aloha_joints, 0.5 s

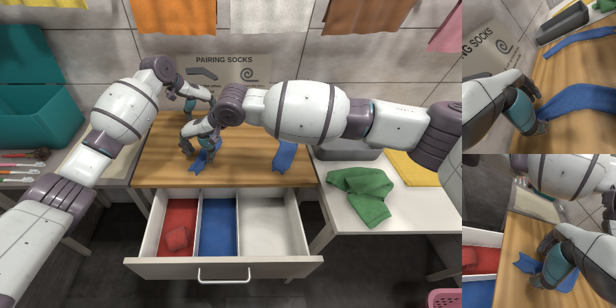R joints 101 30 -89 102 68 -50 13, 679 108 883, -1 0 -100, 45 89 0, 61, tips 21 17 154, 30 99 155, 6 99 154. L joints 76 23 -35 75 63 -77 -36, 875 117 887, 4 2 -100, -49 87 0, 62, tips 21 -17 153, 30 -99 155, 6 -99 155. Torso joints 453. Base. Head 0 48. Camera 208 0 1408, 67 0 -74, 0 -100 0
[1.332, 0.409, -0.607, 1.305, 1.095, -1.340, -0.622, 0.52, 0.021, -0.017, 0.153, 0.030, -0.099, 0.155, 0.006, -0.099, 0.155, 1.760, 0.516, -1.560, 1.788, 1.190, -0.873, 0.230, 0.51, 0.021, 0.017, 0.154, 0.030, 0.099, 0.155, 0.006, 0.099, 0.154, 0.453, 0.000, 0.000, 0.000, 0.000, 0.837]

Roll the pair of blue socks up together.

[1.329, 0.407, -0.609, 1.299, 1.095, -1.336, -0.626, 0.52, 0.021, -0.016, 0.153, 0.030, -0.099, 0.155, 0.006, -0.100, 0.155, 1.755, 0.515, -1.561, 1.782, 1.188, -0.869, 0.225, 0.52, 0.021, 0.017, 0.154, 0.030, 0.099, 0.155, 0.006, 0.099, 0.154, 0.453, 0.000, 0.000, 0.000, 0.000, 0.835]
